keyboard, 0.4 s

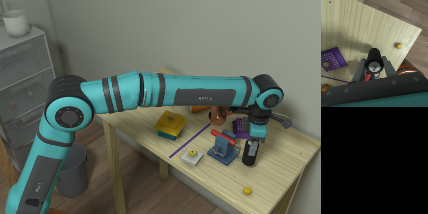R 297 795 786, -1 100 0, -18 0 -98, 43. Camera 902, 0 62 78, 100 1 0

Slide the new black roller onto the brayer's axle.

> f1 z12
